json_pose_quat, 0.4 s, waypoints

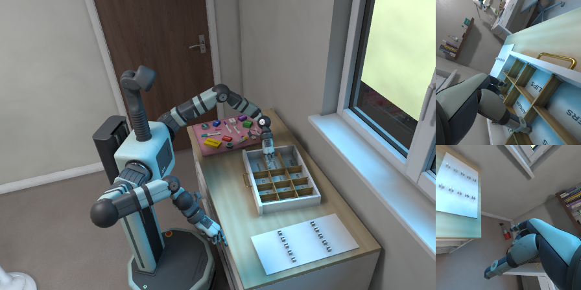R 441 -332 992, 1 0 -100, 97 -25 1, 61, tips 13 -11 103, 12 90 104, 5 37 62, -8 34 55. L 552 287 861, 13 -3 -99, -26 96 -6, 60, tips 12 10 103, 13 -89 104, 5 -36 63, -8 -34 56. Base. Camera 742 -1071 2025, -25 76 -60, 96 25 -9
{"right": {"position": [0.441, -0.332, 0.992], "rotation": [0.002, 0.790, 0.613, 0.003], "gripper": 0.061, "thumb": [0.013, -0.011, 0.103], "index": [0.012, 0.090, 0.104], "middle": [0.005, 0.037, 0.062], "ring": [-0.008, 0.034, 0.055]}, "left": {"position": [0.552, 0.287, 0.861], "rotation": [0.064, -0.131, 0.989, -0.022], "gripper": 0.060, "thumb": [0.012, 0.010, 0.103], "index": [0.013, -0.089, 0.104], "middle": [0.005, -0.036, 0.063], "ring": [-0.008, -0.034, 0.056]}, "base": [0.000, 0.000, 0.000]}

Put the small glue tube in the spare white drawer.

{"right": {"thumb": [0.013, -0.010, 0.103], "index": [0.013, 0.089, 0.104]}, "left": {"position": [0.525, 0.325, 0.861], "rotation": [0.055, -0.176, 0.983, -0.019], "gripper": 0.037, "thumb": [0.012, -0.009, 0.104], "index": [0.013, -0.075, 0.105], "middle": [0.005, -0.037, 0.063]}}
